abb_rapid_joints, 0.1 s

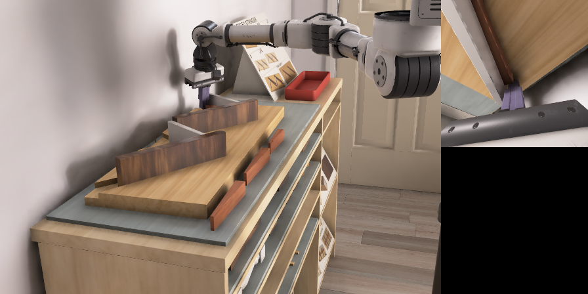R joints 63 94 -94 60 -94 80 -149, 824 -397 57, 15 -17 -97, 55 83 -6, 0. Torso joints 612. Base. Camera 227 1092 477, 33 -89 -33, -94 -33 -3
MoveAbsJ [63.2,93.5,-93.8,60.2,-94.4,79.6,-148.8], vmax, fine, tool0;
g_MoveTo 0.0;
Set_torso [611.7];
Set_base [0.0,0.0,0.0];

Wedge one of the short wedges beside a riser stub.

MoveAbsJ [64.4,93.7,-93.8,62.7,-94.2,80.1,-147.7], vmax, fine, tool0;
